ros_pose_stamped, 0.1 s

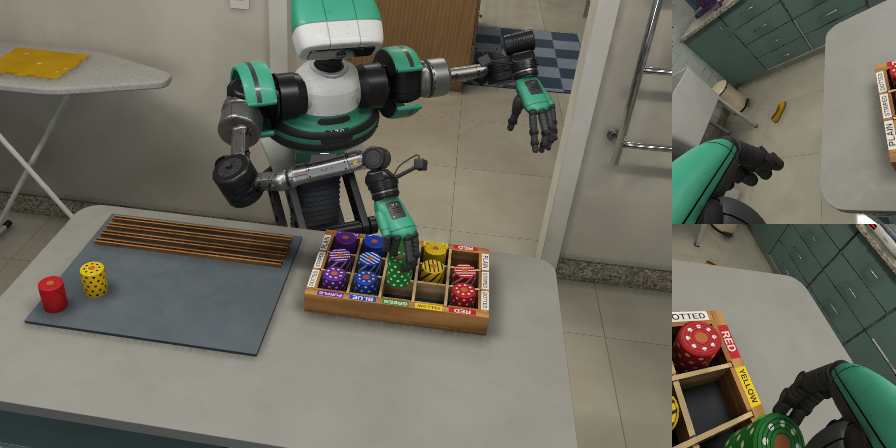R 610 -27 140, -1 -1 -100, 100 9 -1, 46, tips 15 15 124, 24 76 125, 6 76 125, -10 43 56, -22 42 51. L 443 364 292, 0 0 -100, -100 0 0, 96, tips 15 12 123, 21 -106 124, 4 -106 125, -13 -107 122, -28 -104 102. Base. Camera 1731 -615 1057, -78 30 -55, 35 94 2
right_pose: {position: {x: 0.6101, y: -0.0269, z: 0.1405}, orientation: {x: -0.673, y: -0.739, z: 0.007, w: 0.001}}
right_gripper: {position: 0.0456}
right_thumb: {thumb_x: 0.0153, thumb_y: 0.0155, thumb_z: 0.1242}
right_index: {index_x: 0.0236, index_y: 0.0762, index_z: 0.1252}
right_middle: {middle_x: 0.0060, middle_y: 0.0761, middle_z: 0.1253}
right_ring: {ring_x: -0.0100, ring_y: 0.0427, ring_z: 0.0561}
right_little: {little_x: -0.0218, little_y: 0.0416, little_z: 0.0511}
left_pose: {position: {x: 0.4431, y: 0.3639, z: 0.2920}, orientation: {x: 0.707, y: -0.707, z: 0.000, w: 0.001}}
left_gripper: {position: 0.0960}
left_thumb: {thumb_x: 0.0151, thumb_y: 0.0120, thumb_z: 0.1231}
left_index: {index_x: 0.0211, index_y: -0.1057, index_z: 0.1242}
left_middle: {middle_x: 0.0040, middle_y: -0.1062, middle_z: 0.1253}
left_ring: {ring_x: -0.0125, ring_y: -0.1069, ring_z: 0.1216}
left_little: {little_x: -0.0281, little_y: -0.1044, little_z: 0.1022}
base: {forward: 0.0000, left: 0.0000, turn_left: 0.000}

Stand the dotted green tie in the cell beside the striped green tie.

right_pose: {position: {x: 0.6112, y: -0.0262, z: 0.1296}, orientation: {x: -0.673, y: -0.739, z: 0.000, w: 0.001}}
right_gripper: {position: 0.0307}
right_thumb: {thumb_x: 0.0158, thumb_y: 0.0284, thumb_z: 0.1224}
right_index: {index_x: 0.0232, index_y: 0.0701, index_z: 0.1244}
right_middle: {middle_x: 0.0059, middle_y: 0.0697, middle_z: 0.1231}
right_ring: {ring_x: -0.0101, ring_y: 0.0430, ring_z: 0.0559}
right_little: {little_x: -0.0214, little_y: 0.0416, little_z: 0.0511}
left_pose: {position: {x: 0.4427, y: 0.3627, z: 0.2926}, orientation: {x: 0.707, y: -0.707, z: 0.000, w: 0.000}}
